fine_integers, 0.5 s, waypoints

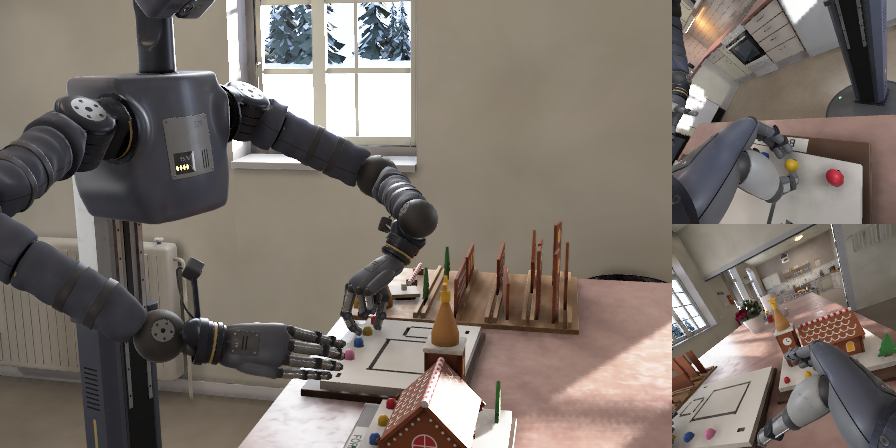R 533 -235 1024, 13 89 -44, 98 -4 20, 96, tips 15 -12 123, 21 106 124, 4 106 125, -13 107 122, -28 104 102. L 452 93 946, 2 -1 -100, 57 82 1, 27, tips 15 -26 124, 24 -67 125, 7 -68 126, -10 -42 60, -22 -40 55. Base. Camera 1211 -1238 1480, -51 83 -22, 85 52 -2
53309,-23452,102404,-15309,-16592,-11552,9600,1496,-1205,12306,2111,10568,12423,396,10635,12532,-1253,10671,12162,-2814,10437,10222,45188,9257,94597,9273,29783,-7,2688,1545,-2564,12407,2391,-6713,12497,664,-6791,12552,-1021,-4162,6050,-2194,-3962,5489,0,0,0

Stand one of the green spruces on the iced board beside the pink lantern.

53302,-23460,102411,-15309,-16595,-11553,9600,1492,-1200,12307,2113,10562,12425,393,10631,12533,-1256,10666,12164,-2816,10434,10224,45412,10906,99765,5632,30728,35,3523,1542,-2176,12412,2385,-7223,12494,651,-7228,12549,-1008,-4064,6624,-2069,-3870,5923,0,0,3
